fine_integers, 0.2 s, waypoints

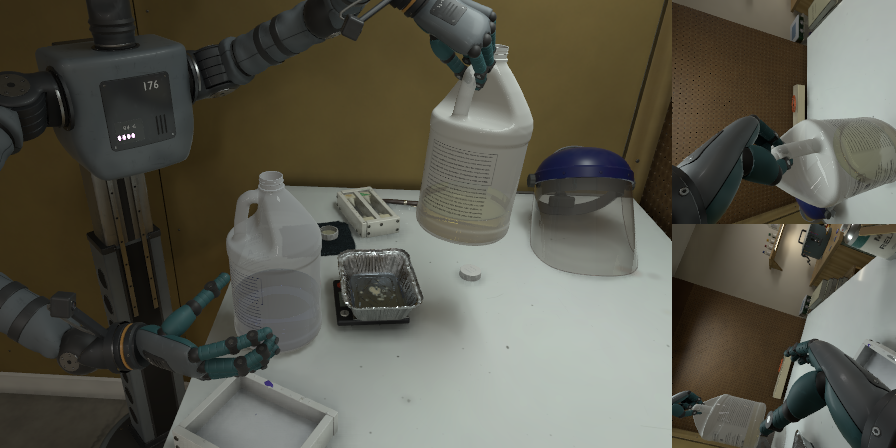R 571 -89 209, 15 93 34, 98 -11 -15, 96, tips 15 -13 123, 21 105 124, 4 106 125, -13 107 122, -28 104 102. L 594 313 433, -3 60 -80, -100 -5 0, 0, tips 16 -43 122, 18 -52 123, 6 -45 63, -10 -43 55, -22 -42 51. Camera 1076 -379 643, -66 58 -48, 66 75 1
57116,-8945,20885,-10909,-7866,-13567,9600,1488,-1252,12289,2129,10528,12411,379,10587,12521,-1270,10711,12195,-2778,10438,10200,59438,31278,43330,-18998,18097,6312,0,1621,-4277,12178,1767,-5171,12334,630,-4488,6283,-1017,-4328,5549,-2210,-4207,5078

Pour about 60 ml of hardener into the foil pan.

57096,-8955,20915,-10889,-7858,-13585,9600,1496,-1168,12309,2137,10541,12406,385,10611,12518,-1261,10640,12197,-2770,10448,10193,58882,35068,43278,-19446,17261,6877,0,2673,-8004,9651,2216,-2528,10890,627,-4491,6276,-1041,-4268,5563,-2133,-4130,5057
